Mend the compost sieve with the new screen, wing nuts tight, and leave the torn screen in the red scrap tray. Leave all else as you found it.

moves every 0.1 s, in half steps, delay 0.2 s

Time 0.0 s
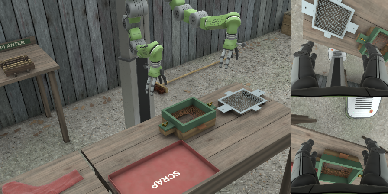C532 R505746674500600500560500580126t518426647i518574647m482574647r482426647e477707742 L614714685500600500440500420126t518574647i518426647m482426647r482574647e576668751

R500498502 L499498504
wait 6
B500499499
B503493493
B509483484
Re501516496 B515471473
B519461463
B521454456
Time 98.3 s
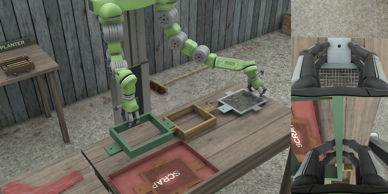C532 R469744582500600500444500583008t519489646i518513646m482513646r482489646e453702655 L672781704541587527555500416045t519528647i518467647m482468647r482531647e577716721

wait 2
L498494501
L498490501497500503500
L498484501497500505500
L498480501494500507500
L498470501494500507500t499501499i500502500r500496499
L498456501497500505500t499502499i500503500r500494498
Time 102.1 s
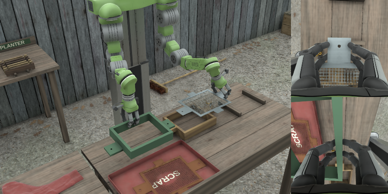C532 R469744582500600500444500583008t518489646i518513645m482513646r482489646e453702654 L603759668537590524556500417045t518528647i518467647m482467648r482532648e542718719

L439506471
L452508478
L468504486499500504500
L481502493
hold
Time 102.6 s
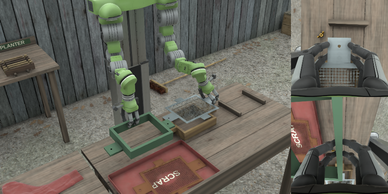C532 R469744582500600500444500583008t518489646i518513645m482513646r482489646e453702654 L586761659538589524556499417045t518528647i518467647m482467648r482532648e537718716

L498498501
hold
hold
hold
hold
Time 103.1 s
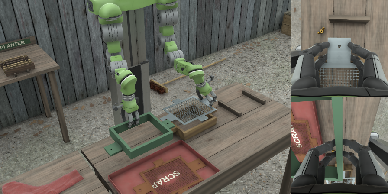C532 R469744582500600500444500583008t518489646i518513645m482513646r482489646e453702654 L582762657537589525556500417045t518528647i518467647m482467648r482532648e536718715

L501498504
L503500505
hold
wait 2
L500500502
L500506502
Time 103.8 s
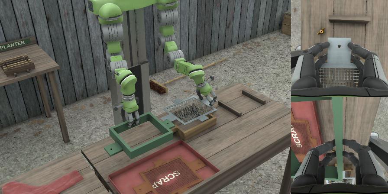C532 R469744582500600500444500583008t518489646i518513645m482513646r482489646e453702654 L582762657537590525556500417045t518528647i518467647m482467648r482532648e536718715

L500514502500498502500
L498518501
L498518501
L500516502
L500514502
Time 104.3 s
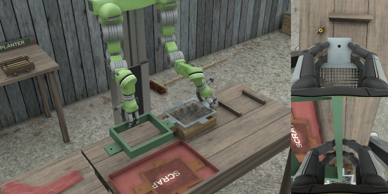C532 R469744582500600500444500583008t518489646i518513645m482513646r482489646e453702654 L582766657537589526556500417045t518528647i518467647m482467648r482532648e536719714

L499512504498500501500
L500508502500500500500
L500506502500500498500
L500504502500500498500
L498502501
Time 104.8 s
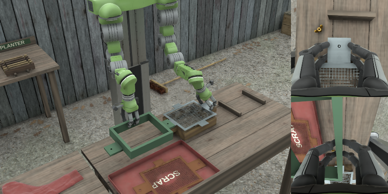C532 R469744582500600500444500583008t518489646i518513645m482513646r482489646e453702654 L582770657538588527556500417045t518528647i518467647m482467648r482532648e536721714

hold
L500496502498500501500
hold
hold
Lt500510500i500490500m500490500r500510500
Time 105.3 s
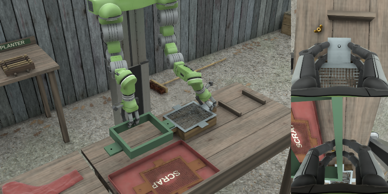C532 R469744582500600500444500583008t518489646i518513645m482513646r482489646e453702654 L582771657540587527556500417045t518528647i518467647m482467648r482532648e535722714

Lt500523500i500485501m500484501r500516501
Lt500527500m500484500
L499500504502500499500t500526498i500487499m500486499r500516499
L499502504502500499500t500505499i500496499m500496498r500508498
Lt500495500i500500499m500501499r500501499
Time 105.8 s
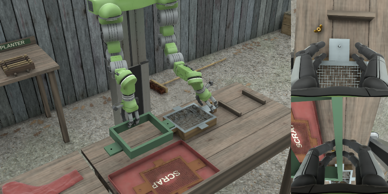C532 R469744582500600500444500583008t518489646i518513645m482513646r482489646e453702654 L582770657540588527557500417082t518551647i518454648m482452649r482546649e536722714

Lt500490500m500503499r500497499
hold
Lr500498499
Lr500499500
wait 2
R507498512 L501494504497500503500i500499500
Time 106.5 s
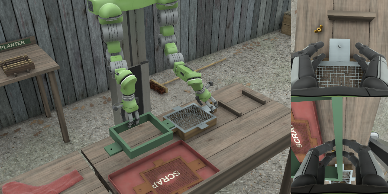C532 R469744582500600500444500583008t518489646i518513645m482513646r482489646e453702654 L582771657540587528556500417080t518548646i518452646m482452647r482548647e536722714

R519500523 L505490505494500507500
R535500542 L514484512491500512500
R552502558497500497500 L524480518487500517500
R565504572 L536480530484500523500
R575506580 L549480537481500526500
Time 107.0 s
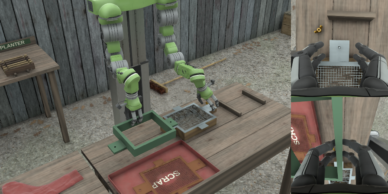C532 R474745588500600500444500583008t518489646i518513645m482513646r482489646e453704658 L584769658534591523556500417081t518548646i518452646m482452647r482548647e536721715

R578508585499500498500 L556482541481500528500
R580508586 L558484541483500529500
R578508583499500498500 L553486536484500525500
R576510583499500498500 L544488530485500521500
R576510583 L530492522490500514500
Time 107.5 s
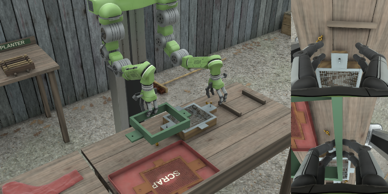C532 R493747607501600498444503583008t518489646i518513645m482513646r482489646e455709672 L596765666512599509556500417081t518548646i518451646m482452647r482548647e544720722

R576508585499500496500 L517494515494500509500
R576508585 L506496508
R574508582499500498500e515510516
R571510577499500498500e519504513
R569512573499500496500
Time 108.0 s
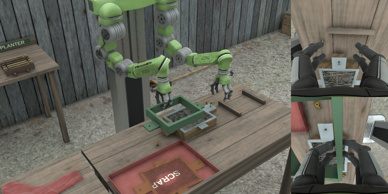C532 R516750632502600496444505583008t518489646i518513645m482513646r482489646e458714680 L603763671500600500556500417081t518548646i518451646m482452647r482548647e549719724

R562514567
R553514559
R544516548
R533514535
R521508524
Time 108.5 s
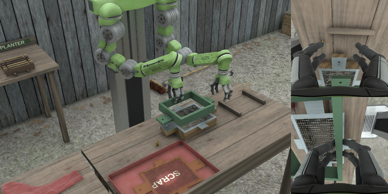C532 R533754650503600495444506583008t518489646i518513645m482513646r482489646e464717682 L603763671500600500556500417081t518548646i518451646m482452647r482548647e549719724

R512504517
hold
R500500502
R498498500
hold
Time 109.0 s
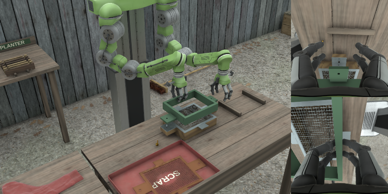C532 R538756655504600495444506583008t518489646i518513645m482513646r482489646e467719683 L603763671500600500556500417081t518548646i518451646m482452647r482548647e549719724

hold
hold
R496498501
L496498499
R496498499
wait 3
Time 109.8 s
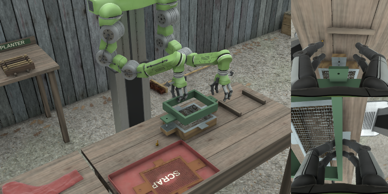C532 R538756655504600496444506583008t518489646i518513645m482513646r482489646e467719683 L603763671500600500556500417081t518548646i518451646m482452647r482548647e549719724

R498504501
R496512501497500497500
R496520499
R496524499
R496522499t501532478m499455466r499545466
R498518501
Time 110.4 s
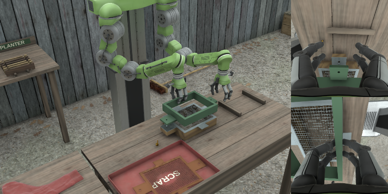C532 R538759655505600495444507583008t518489646i518513645m482513646r482489646e466721683 L603763671500600500556500417081t518548646i518451646m482452647r482548647e549719724

R498516501
R500516500
R498518500502502500500
R498518500504502501500
R498516500502500500500
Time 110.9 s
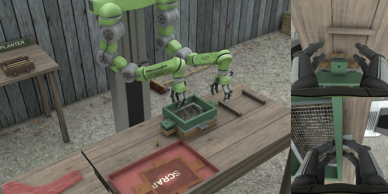C532 R538765655505600495444507583008t519489646i518513645m482513646r482489646e465724684 L603763671500600500556500417081t518548646i518451646m482452647r482548647e549719724

R498510500500500500500
R498502500500500500500
hold
hold
Rt500518491i500475489m500474487r500526487 L495500503500492500500t500495500i500506500m500505500r500495500
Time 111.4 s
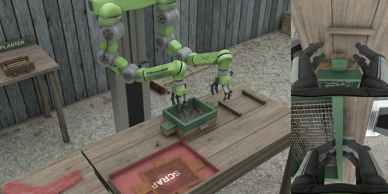C532 R538769654504600497444505583008t519489646i518513646m482513646r482489646e466725683 L603763671500600500556500417081t518548646i518451646m482452647r482548647e549719724

Rt500499500i500499500m500499500r500501500 L492502506500480500500t500489500i500512500m500511500r500489500
R498500501i500501500m500501500r500499500 L489504510500462500500t500489500i500512500m500512500r500488500
Rt500499500i500501500m500501500r500499500 L486506513500444500500t500489500i500512500m500512500r500488500
Rt500499499i500501499m500501499r500499499 L484508517500428500500t500489500i500512500m500512500r500488500
Rt500498500i500502500m500502500r500498500 L481510520500416500500t500489500i500512500m500512500r500488500
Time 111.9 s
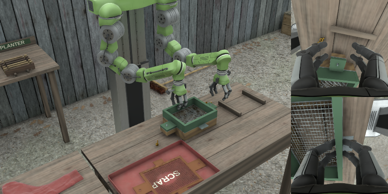C532 R538769654504600497445505583012t519487646i518514646m482515646r482487647e466725683 L602764672500600500569500427063t518539646i518461646m482461647r482539647e548720725

R498494501t500493500i500506500m500506500r500492499 L478510521500410500500t500489500i500512500m500512500r500488500
R498486501i500507501m500507501r500491500 L478510523502408500500t500497500i500505499m500506499r500494499
R498472500i500504501m500504501r500494500 L478510523502408500500t500488497i500517495m500518494r500482494
R495462497502498500500m500501500r500498500 L478510521500408500500t500497500i500503500m500503500r500497500e482516516
R487458485501494502500e503486497 L478512521500408500500t500492498i500511497m500511497r500489497e481510520
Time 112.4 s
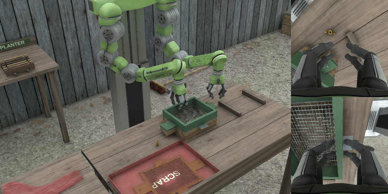C532 R538767654504600497445505583025t519480646i518520646m482521646r482479646e466724683 L596767678500600500600500505032t518524646i518477646m482477646r482523646e544726729

R479460468500490502500 L478512521500408500500t500502502i500495503m500494503r500506503e481508520
R468468447500482502500e502490492 L478510521500408500500i500496502e481510518
R456480427501476502500 L478510521500410500500e484512517
R449488413501472502500e498494485 L481510518500422502500e484510515
R445492406500468502500 L484506515500436500500r500501500e489506512
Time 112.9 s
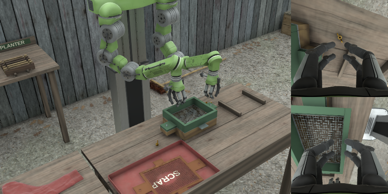C532 R534758647503600497438504578026t519479646i518521647m482521646r482479646e466720681 L592770683501600500567500574022t518519646i518482646m482482646r482518646e538730734

R445494406500468502500 L489504512500454500500
R443496406499468504500 L492502508500472500500
R445500408499468504500 L495502503500486500500
R447504413500470502500 L498500501
R452514420500472502500
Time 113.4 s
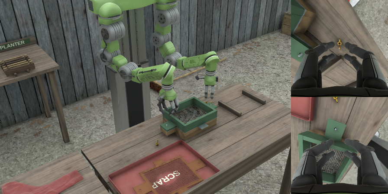C532 R518756620501600500417501555026t519479646i518521647m482521646r482479646e464716673 L588772686500600500519500598025t518520647i518480647m482479647r482521647e535732738

R455528425500474502500
R461540435498478500500
R466548444498480500500
R472546456498484500500
R478540464498488500500
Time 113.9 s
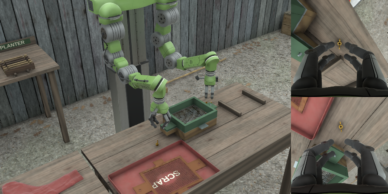C532 R506763599500600501406500533026t519479646i518521647m482521646r482479646e464715662 L588772686500600500519500598025t518520647i518480647m482479647r482521647e535732738

R483528475498490500500
R489516485
R495508495498498500500
hold
hold
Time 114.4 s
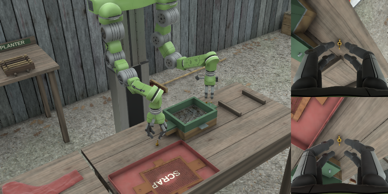C532 R501772591500600501403500525026t519479646i518521647m482521646r482479646e463717658 L588772686500600500519500598025t518520647i518480647m482479647r482521647e535732738

hold
hold
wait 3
R499508504t500504500i500494499m500496500r500505500 L500508502t500495500i500505500m500505500r500495500
R501518504i500494499 L500518502
R501532502500498500500i500495500m500496500 L500532502500502500500i500505500m500505500r500495500
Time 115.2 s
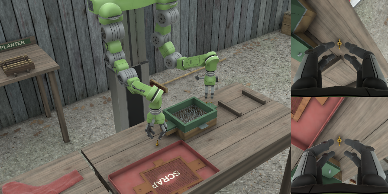C532 R501772591500600500403500524026t519479646i518521647m482521646r482479646e463718658 L588772686500600500519500598025t518520647i518480647m482479647r482521647e535732738

R500540500t500500501i500499500m500499500r500501500 L500542502t500493497i500510496m500510496r500490496
R500542502t500508497i500487495m500487495r500513495 L500542500t500499500i500501500m500502500r500498500
R498536501t500501500i500499500m500499500r500502500 L498536501
R498524501t500507498i500491497m500491497r500509497 L498524501
R498512501t500514494i500481491m500481491r500519491 L498512501
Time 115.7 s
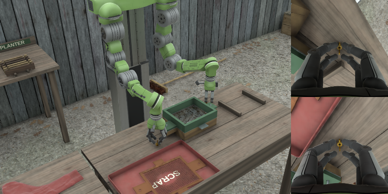C532 R502781591500600500403500524014t519484646i518514646m482515646r482485646e463721658 L588781686500600500520500598008t518512645i518489645m482488645r482512645e534736739

Rt500501500i500499500m500499500r500501500 L500504502m500499500r500501500
R500500502t500495503i500510504m500508504r500492504 L500500502
Rt500493503i500512504m500509504r500490504
Rm500508503
R500498502500498500500t500502500i500498500m500498500r500502500 Lt500497500i500503500m500503500r500497500
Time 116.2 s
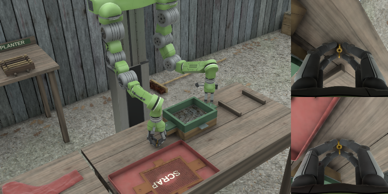C532 R501784591500600500403500524008t519487646i518511646m482512646r482488646e463722658 L588785686500600500520500598014t518515647i518485647m482485647r482515647e534737739

R500498502500492500500t500506500i500495500m500494500r500506500 Lt500495500i500505500m500505500r500495500
R500498502500486500500i500494500 L500496502t500495500i500505500
Rt500505500i500495500m500494500r500506500 Lt500495500i500505500m500505500r500495500
Rt500506500i500494500m500494500r500506500 Lt500495500i500505500m500505500r500495500
Ri500494500m500494500r500506500 Lt500495500i500505500m500505500r500495500
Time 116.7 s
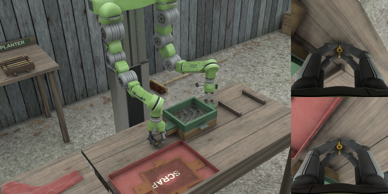C532 R502784591500600500401500517006t519490647i518511647m482511647r482489647e463722658 L588784686500600500519500598005t518510647i518489647m482489647r482511647e534737739

Rt500501499i500498499m500497499r500503499 Lt500498499i500502499m500502499r500498499
Rt500505497i500491495m500491495r500509495 Lt500494497i500509496m500508496r500492496
R500498502t500509495i500485492m500485492r500515492 Lt500490495i500515493m500514493r500486493
R500488502t500512494i500483491m500482490r500518490 L500490500500502500500t500488494i500518491m500517492r500484492
R500476502i500484492m500483491r500517491 L500476500m500516492
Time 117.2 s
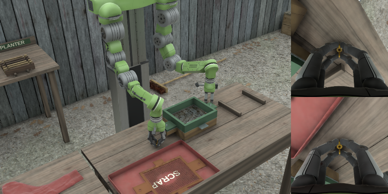C532 R502784591500600500401500517000t519492647i518508647m482508647r482492647e463722658 L588784686500600500519500598000t518507647i518491647m482492647r482508646e534737739

R498458501 L500458502
R498446501 L500446502
R500452502 L500454502i500516492
R500466502 L500468502
R500484502 L500484502
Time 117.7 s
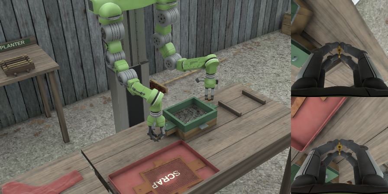C532 R502775591500600500401500517000t519493646i518508646m482507646r482493647e463720658 L588775686500600500520500598000t518507647i518492647m482493646r482507646e535735738

hold
hold
hold
R500492506500490500500 L499494498500490500500
R505486512500476500500e502498500 L498488491500478500500e506488493
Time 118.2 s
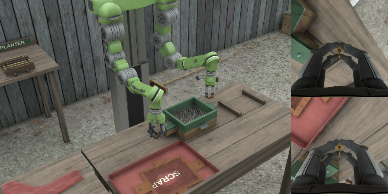C532 R502772591500600500401500517000t519493646i518508646m482507646r482493647e463718658 L588772686500600500520500598000t518507647i518492647m482493646r482507646e535733738

R512476519500456500500 L496480483500458500500
R516466527500436500500 L496474476500440500500
R522462536500416500500 L496466466500422500500
R527464542500406500500 L496462460500410500500
R531474549500402500500 L495468455498406500500
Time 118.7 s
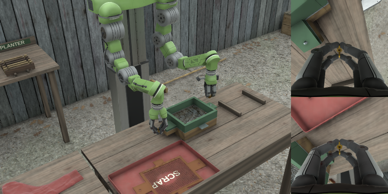C532 R505766596500600500403500477000t519493646i518508646m482507646r482493647e464716660 L588767682500600500483500599000t518507647i518492647m482493646r482507646e537731735

R535486552500402500500 L493478453498404500500
R533496551500410500500 L493488447500404500500
R528502544500424500500e501484519 L493496445500406500500
R519504531502446500500 L494500449498416500500
R512502519502468500500 L494500457498428500500
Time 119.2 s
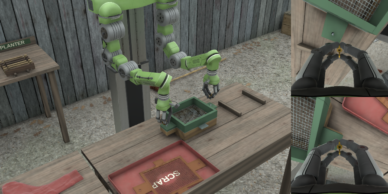C532 R514762609500600499455499411000t519493646i518508646m482507646r482493647e464711667 L586762668500600501413500549000t518507647i518492647m482493646r482507646e542727726

R504500509500486498500 L495500470498450500500
R499498504500496498500 L496500483498470500500
L496498493498486500500
hold
hold
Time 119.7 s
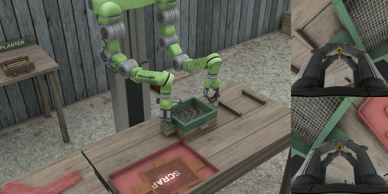C532 R516762612500600500476500403000t519493646i518508646m482507646r482493647e464710669 L586762659500600500400500502000t518507647i518492647m482493646r482507646e545728719

L499498504500500500500
hold
L500500502
hold
hold
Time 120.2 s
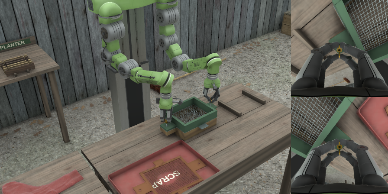C532 R516762612500600500475500403000t519493646i518508646m482507646r482493647e464710669 L585762659500600500400500500000t518507647i518492647m482493646r482507646e545728719

R500500502 L498500501
R500502502 L498502501
R500506502 L500506502
R498510501 L500510502
R498512501 L500512502
R500512502 L498512501
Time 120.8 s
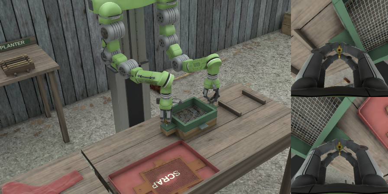C532 R516763612500600500475500403000t519493646i518508646m482507646r482493647e465710669 L585763659500600500400500500000t518507647i518492647m482493646r482507646e545728719

R500510502 L498510501
R500508502 L498506501
R498506501 L500504502
hold
R500500502 L498502501
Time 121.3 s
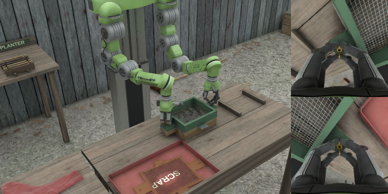C532 R516767612500600500475500403000t519493646i518508646m482507646r482493646e464711669 L585766659500600500400500500000t518507646i518492647m482493646r482507646e545730719

hold
hold
R500500502500526500500t500512494i500482492m500481491r500519491 L498502501500526500500t501487494i500519490m500517492r500483492
R500500502500556500500t500513494i500482491m500480490r500519490 L498502501500558500500t501487493i500520489m500518491r500482491
R500500502500586500500 L498502501500588500500
R500500502500608500500 L498502501502608500500t500487493
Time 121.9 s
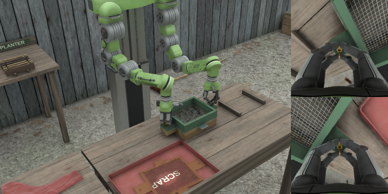C532 R516767612500600500468500405000t519493646i518508646m482507646r482493646e464712669 L585767659500600500400500507000t518506646i518492646m482493646r482507646e545730719

R500500502500618500500 L498502501502618500500
R500500502500620500500 L500502502500620500500
R500500502500620500500 L500502502500622500500
R500500502500618500500 L500502502500622500500
R500500502500618500500 L500502502500620500500
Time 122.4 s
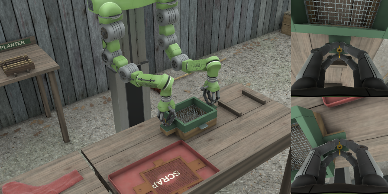C532 R516767612500600500404500473000t519493646i518507646m482507646r482493646e465716669 L585767659500600500449500586000t518507646i518492646m482493646r482507646e544728720

R500500502500620500500 L500502502500622500500
R500500502500620500500 L500502502500620500500
R498500500500620500500 L500502502500620500500
R498500500500620500500 L500502502500622500500
R500500502500618500500 L500502502500622500500
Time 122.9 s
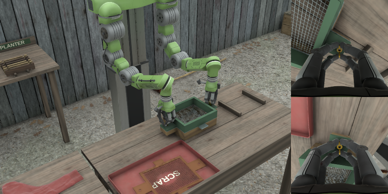C532 R516767612500600500434500575000t519493646i518507646m482507646r482493646e465721668 L586767659500600500556500583000t518506646i518492646m482493646r482507646e544724721

R500500502500618500500 L500502502500622500500
R500500502502620500500 L498502501500620500500
R500500502502620500500 L498502500500620500500
R500500502500620500500 L498502500500622500500e497468503
R500500502500620500500 L498502501500622500500
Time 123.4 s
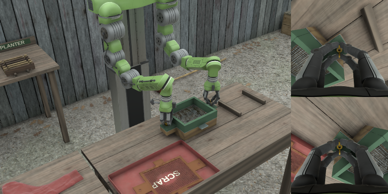C532 R516767612500600500539500592000t519493646i518507646m482507646r482493646e466726667 L586767659500600500599500486000t518506646i518492646m482493646r482507646e543720722

R500500502500620498500 L498502501500620500500
R500500502500618498500 L498502501500618500500
R500500502500618500500 L498502501498620500500
R500500502500620500500 L498502501498620500500
R500500502500620500500 L498502501500620500500
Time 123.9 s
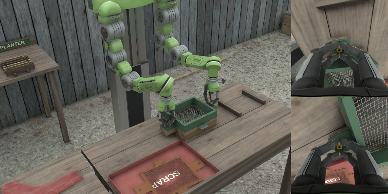C532 R516767612500600500600500505000t518493646i518507646m482507646r482493646e467729666 L586767659500600500530500405000t518506646i518492646m482493646r482507646e543713722

R500500502500618500500 L496502501500620500500
R500500502500620500500 L496502501500620500500
R500500502500618500500 L498502501500618500500
R500500500500614500500 L498502501500616500500
R500500500500596500500 L498502501500596500500
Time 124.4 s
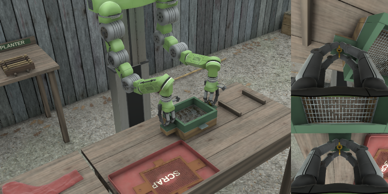C532 R516767612500600500548500412000t518493646i518507646m482507646r482493646e468732666 L586767659500600500427500432000t518506646i518492646m482493646r482507646e542709723

R500500502500572500500 L498502501500572500500
R500500500500540500500 L498502501500540500500
hold
hold
R500498502500500500500
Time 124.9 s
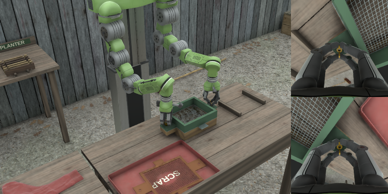C532 R516767612500600500473500404000t518493646i518507646m482507646r482493646e468732665 L586767659500600500400500503000t518506646i518492646m482493646r482507646e542706723

hold
hold
hold
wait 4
Rt500513493m500481490r500518491 Lt500488494i501519490m501517491r501482491
R500500502500498500500t500506497i500492496m500490496r500509496 Lt500494497i500509496m500508496r500491496
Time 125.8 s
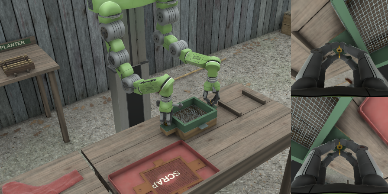C532 R516767612500600501472500404000t518493646i518507646m482507646r482493646e468732665 L586767659500600500400500503000t518506646i518492646m482493646r482507646e542706723

R500500500498496500500t500499500i500500501m500500501r500500501 L498502501500496500500t500501500i500500501m500500501r500500501
R500498500i500501500m500501500r500499500 L498500501i500499500m500499500r500501500
R500494502500498500500t500498500i500501500m500502500r500499500 L498496501500496500500t500502500i500499500m500499500r500502500
R500482500500494500500t500498500i500502499m500502499r500499499 L500484502500492502500t500502500i500499499m500499499r500502499
R500472500500484500500t500497500i500502499m500503499r500497499e502488499 L500474502500484500500t500503500i500498499m500498499r500503500e503504497
R497478503500464500500r500497499e500488498 L498476501500462500500e503512497
